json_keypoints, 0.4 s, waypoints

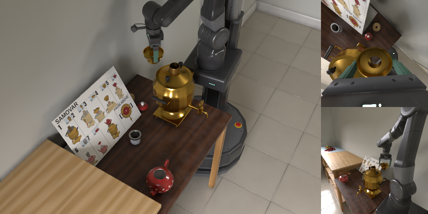R 323 -204 320, 0 -1 -100, -78 -62 0, 99. Camera 1564 436 1429, -62 -30 -73, -44 90 0
{"arm": {"points": [322.5, -203.3, 440.4, 369.5, -167.4, 320.3, 276.5, -241.0, 320.5]}}

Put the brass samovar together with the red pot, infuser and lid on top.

{"arm": {"points": [359.8, -97.8, 513.4, 401.6, -65.5, 393.5, 319.3, -130.7, 393.2]}}
